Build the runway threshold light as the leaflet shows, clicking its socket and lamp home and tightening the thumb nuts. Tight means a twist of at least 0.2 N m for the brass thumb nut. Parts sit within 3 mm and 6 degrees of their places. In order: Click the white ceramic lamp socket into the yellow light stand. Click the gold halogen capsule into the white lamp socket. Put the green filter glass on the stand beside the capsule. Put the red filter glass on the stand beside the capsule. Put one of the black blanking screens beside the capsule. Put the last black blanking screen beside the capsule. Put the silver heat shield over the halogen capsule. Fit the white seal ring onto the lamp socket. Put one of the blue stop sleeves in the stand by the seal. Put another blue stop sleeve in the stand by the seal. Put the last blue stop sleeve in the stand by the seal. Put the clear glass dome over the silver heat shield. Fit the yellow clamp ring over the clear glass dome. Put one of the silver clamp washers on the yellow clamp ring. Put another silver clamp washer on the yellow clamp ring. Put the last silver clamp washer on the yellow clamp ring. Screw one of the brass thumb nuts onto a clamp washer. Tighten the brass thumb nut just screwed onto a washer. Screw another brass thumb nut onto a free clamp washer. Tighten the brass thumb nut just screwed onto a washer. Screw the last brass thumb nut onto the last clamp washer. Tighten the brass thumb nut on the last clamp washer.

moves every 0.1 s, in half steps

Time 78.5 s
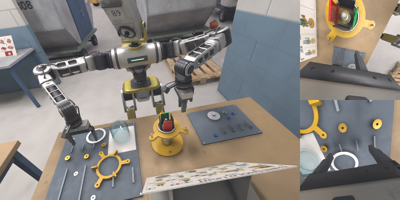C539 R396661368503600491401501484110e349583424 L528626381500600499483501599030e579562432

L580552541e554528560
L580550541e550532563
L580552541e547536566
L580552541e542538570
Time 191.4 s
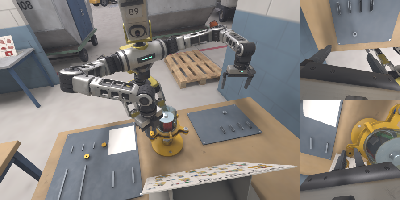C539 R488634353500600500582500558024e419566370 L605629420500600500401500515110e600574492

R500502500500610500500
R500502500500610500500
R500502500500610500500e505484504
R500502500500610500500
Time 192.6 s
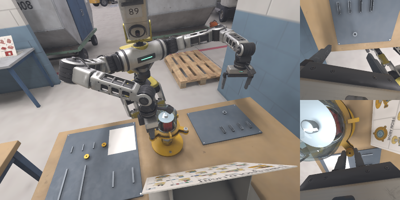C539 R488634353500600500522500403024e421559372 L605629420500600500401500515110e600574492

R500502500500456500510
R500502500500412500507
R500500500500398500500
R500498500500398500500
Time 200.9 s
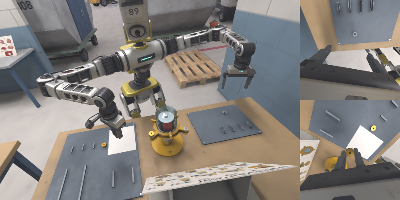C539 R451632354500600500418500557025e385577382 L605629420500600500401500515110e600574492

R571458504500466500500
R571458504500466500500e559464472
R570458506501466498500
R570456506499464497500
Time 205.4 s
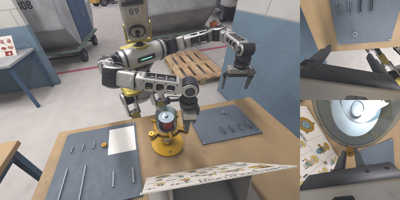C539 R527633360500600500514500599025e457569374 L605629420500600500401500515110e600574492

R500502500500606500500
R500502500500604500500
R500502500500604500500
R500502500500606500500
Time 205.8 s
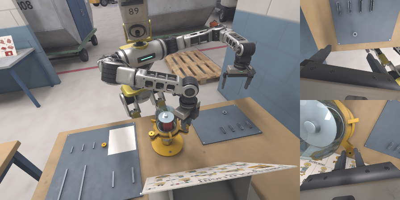C539 R527633360500600500580500560025e458565375 L605629420500600500401500515110e600574492

R500502500500606500500
R500502500500606500500e505482509
R500502500500606500500
R500502500500604500500
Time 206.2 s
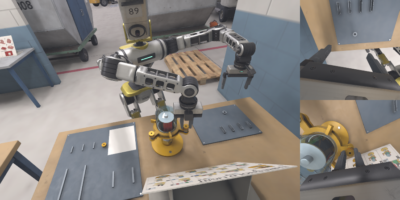C539 R527633360500600500599500484025e459562376 L605629420500600500401500515110e600574492

R500502500500604500500
R500502500500606500500
R500502500500606500500
R500502500500606500500
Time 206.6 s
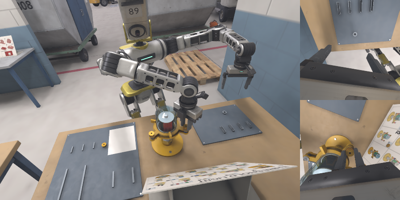C539 R527633360501600500557500418025e460559378 L605629420500600500401500515110e600574492

R500502500500598500500e513482515
R500502500500560500500
R500502500500522500500
hold
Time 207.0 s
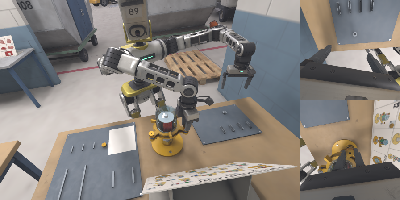C539 R527633360501600500523500403025e461556380 L605629420500600500401500515110e600574492

hold
R500502500500452500510
R500502500500406500506
R500502500500388500500
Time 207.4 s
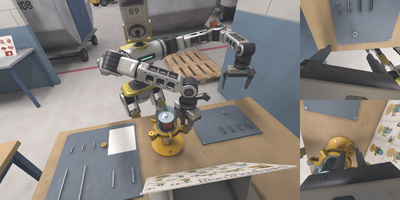C539 R527634360500600500563500422031e460558379 L605629420500600500401500515110e600574492

R500500500500388500500
R498500499500390500500
R500500500500390500500
R501500498498390499500
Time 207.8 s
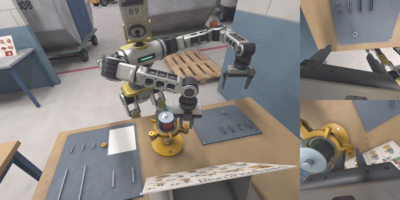C539 R527634360500600500600500495031e459562376 L605629420500600500401500515110e600574492

R501500498498390499500
R500500500500390500500
R500500500500390500500e497508497
R500498500500390500500
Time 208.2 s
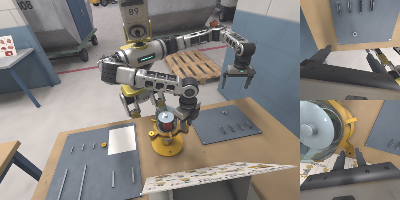C539 R527633360500600500571500570031e458565375 L605629420500600500401500515110e600574492

R500498500500388500500
R500500500500390500500
R498502499500390500500
R500500500500390500500
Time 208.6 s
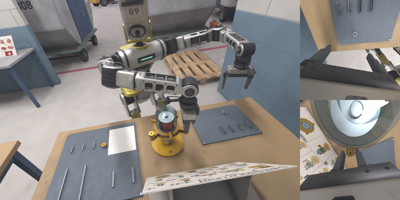C539 R527633360500600500495500600031e457568373 L605629420500600500401500515110e600574492

R500500500500390500500
R500500500500390500500
R500500500500390500500e499506497
R500500500500390500500
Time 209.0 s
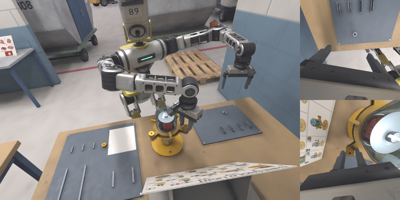C539 R527633360500600500423500563031e456571373 L605629420500600500401500515110e600574492

R500500500500388500500
R500500500500388500500
R500500500500390500500
R500500500500390500500
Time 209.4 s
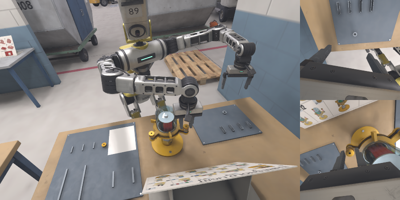C539 R527633360500600500401500485031e456573372 L605629420500600500401500515110e600574492

R500500500500406500469
R500500500500482500500
R500500500500564500500e503488503
R499500502500604500500
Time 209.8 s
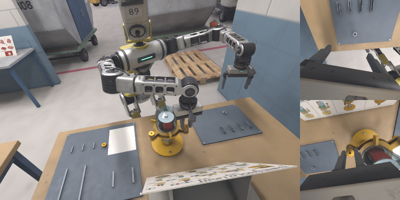C539 R527633360501600500401501490025e456573372 L605629420500600500401500515110e600574492

R499502502500612500500
R499502502502610501500
R500502500502610501500
R500502500500610500500
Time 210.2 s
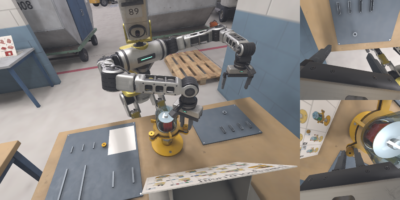C539 R527633360500600500426500567025e456571372 L605629420500600500401500515110e600574492

R500502500500610500500e502484505
R500502500502610501500
R500502500500612500500
R500502500500612500500
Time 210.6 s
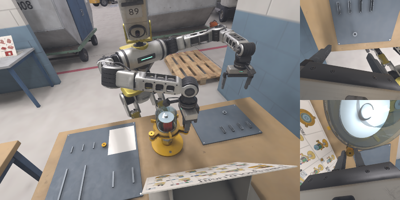C539 R527633360500600500501500600025e457568373 L605629420500600500401500515110e600574492

R500502500500610500500
R500502500500610500500
R500502500500610500500
R500502500500610500500e506482507
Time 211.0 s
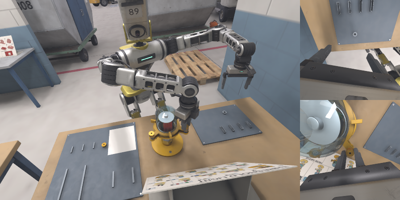C539 R527633360500600500574500567025e457566374 L605629420500600500401500515110e600574492

R500502500500610500500
R500502500500610500500
R500502500500610500500
R500502500500612500500
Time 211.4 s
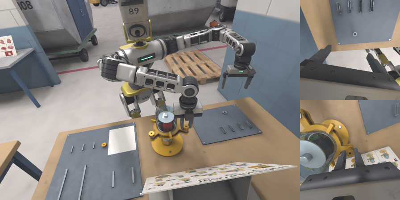C539 R527633360500600500599500490025e458563376 L605629420500600500401500515110e600574492

R500502500500612500500
R500502500500610500500e505480513
R498502499500610500500
R498502499500610500500
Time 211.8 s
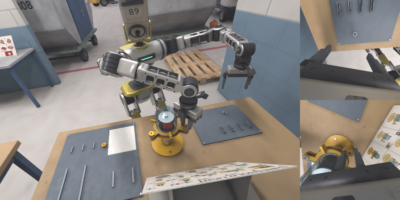C539 R527633360500600500559500419025e460559378 L605629420500600500401500515110e600574492

R498502499500602500500
R498502499500564500500
R498502499500524500500
hold
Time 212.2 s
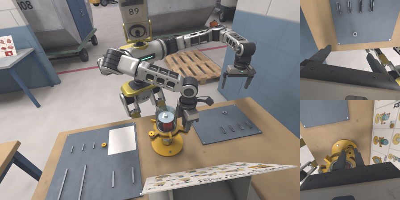C539 R527633360500600500522500403025e461557380 L605629420500600500401500515110e600574492

hold
R498502499500452500510
R498502499500404500506
R500500500500388500500
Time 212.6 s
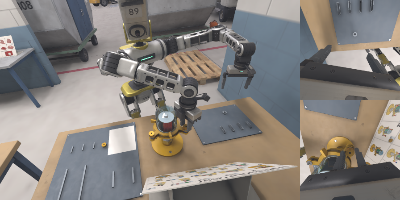C539 R527634360500600501563500422031e460559378 L605629420500600500401500515110e600574492

R502498501498390499500
R502500501498390499500
R500500500500390500500
R500500500500390500500
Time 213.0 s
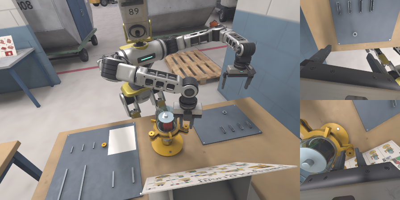C539 R527634360500600500600500494031e458563376 L605629420500600500401500515110e600574492

R500500500500390500500e498510495
R500500500500390500500
R500500500500390500500
R500500500500390500500
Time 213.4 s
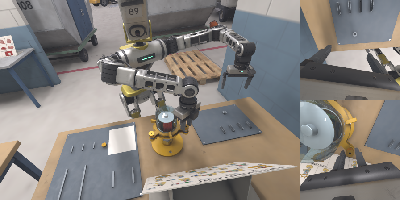C539 R527634360500600500571500570031e457566375 L605629420500600500401500515110e600574492

R500500500500388500500
R500500500500388500500
R500500500500390500500
R500500500500390500500
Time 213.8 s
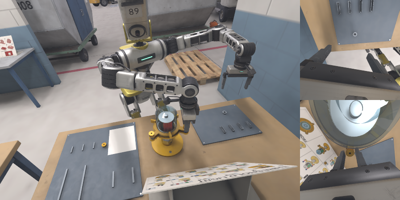C539 R527634360500600500495500600031e457569373 L605629420500600500401500515110e600574492

R500500500500390500500e499508497
R500500500500390500500
R500500500500390500500
R500502500500390500500
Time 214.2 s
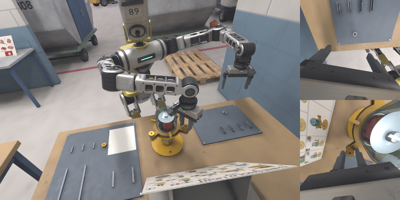C539 R527633360500600500422500563031e456571373 L605629420500600500401500515110e600574492

R500500500500390500500
R500500500500390500500
R500500500500390500500e498504499
R500500500500390500500
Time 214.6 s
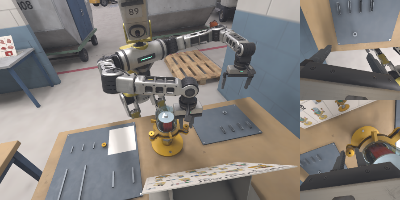C539 R527634360500600500401500485031e456573372 L605629420500600500401500515110e600574492

R500500500500404500469
R500500500500482500500
R500500500500566500500
R500500500500604500500
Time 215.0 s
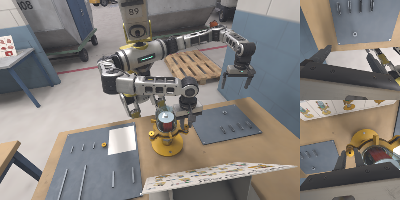C539 R527633360500600500400500490025e456574372 L605629420500600500401500515110e600574492

R500500500500610500500e503486503
R500500500500610500500
R500500500500610500500
R500502500500610500500
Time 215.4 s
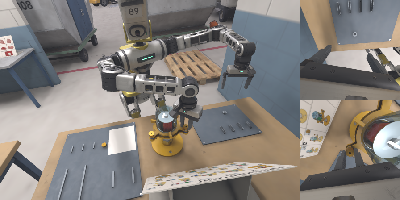C539 R527634360500600500426500567025e456571372 L605629420500600500401500515110e600574492

R500502500500610500500
R498502499500612500500
R498502499500612500500e502484505
R500502500500610500500
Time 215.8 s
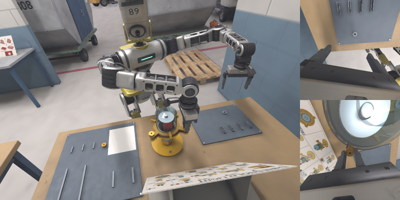C539 R527634360500600500501500600025e457569373 L605629420500600500401500515110e600574492

R500502500500610500500
R500502500500610500500
R500502500500610500500
R500502500501610498500
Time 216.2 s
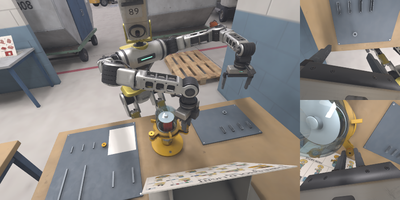C539 R527634360500600500574500567025e457567374 L605629420500600500401500515110e600574492

R500502500501610498500e503480508
R500502500500610500500
R500502500500612500500
R500502500500612500500
